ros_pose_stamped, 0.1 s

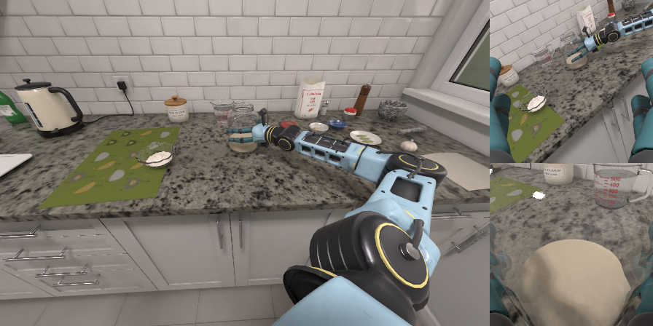R 556 -551 997, 98 -5 -21, -5 -100 0, 112, tips 19 -73 127, 19 74 126, -19 72 128, -19 -72 128. L 385 67 1229, 19 -98 -7, -92 -15 -35, 112, tips 19 66 131, 19 -66 131, -19 -66 131, -19 66 131. Camera 110 -65 1327, 53 -59 -61, -74 -67 0
right_pose: {position: {x: 0.5561, y: -0.5512, z: 0.9969}, orientation: {x: 0.776, y: -0.021, z: 0.630, w: 0.015}}
right_gripper: {position: 0.1117}
right_thumb: {thumb_x: 0.0186, thumb_y: -0.0731, thumb_z: 0.1272}
right_index: {index_x: 0.0186, index_y: 0.0744, index_z: 0.1263}
right_middle: {middle_x: -0.0186, middle_y: 0.0719, middle_z: 0.1278}
right_ring: {ring_x: -0.0186, ring_y: -0.0719, ring_z: 0.1277}
left_pose: {position: {x: 0.3848, y: 0.0673, z: 1.2289}, orientation: {x: 0.470, y: -0.561, z: 0.594, w: 0.333}}
left_gripper: {position: 0.1117}
left_thumb: {thumb_x: 0.0186, thumb_y: 0.0661, thumb_z: 0.1310}
left_index: {index_x: 0.0186, index_y: -0.0662, index_z: 0.1310}
left_middle: {middle_x: -0.0186, middle_y: -0.0662, middle_z: 0.1310}
left_ring: {ring_x: -0.0186, ring_y: 0.0662, ring_z: 0.1310}

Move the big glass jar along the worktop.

right_pose: {position: {x: 0.5563, y: -0.5514, z: 0.9968}, orientation: {x: 0.776, y: -0.021, z: 0.630, w: 0.014}}
right_thumb: {thumb_x: 0.0186, thumb_y: -0.0729, thumb_z: 0.1268}
right_index: {index_x: 0.0186, index_y: 0.0742, index_z: 0.1267}
right_middle: {middle_x: -0.0186, middle_y: 0.0705, middle_z: 0.1282}
right_ring: {ring_x: -0.0186, ring_y: -0.0653, ring_z: 0.1312}
left_pose: {position: {x: 0.3849, y: 0.0671, z: 1.2289}, orientation: {x: 0.470, y: -0.561, z: 0.595, w: 0.333}}
